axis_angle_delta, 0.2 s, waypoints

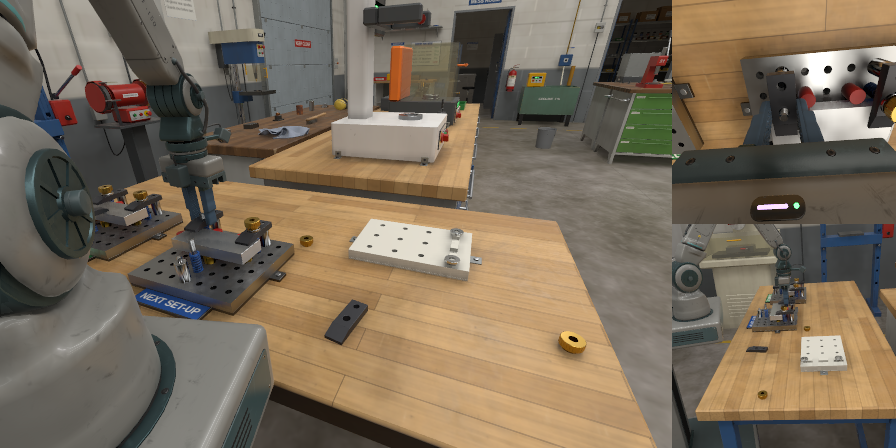R 474 108 80, 1 0 -100, -25 -97 0, 27. Base. Camera -71 -238 342, 89 13 -44, 13 -99 -3

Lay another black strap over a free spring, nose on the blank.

position: -0.2 0.1 -0.1; rotation: -0.91 -0.37 -0.19 0.1; gripper: 1.7
base: 0.0 0.0 0.0
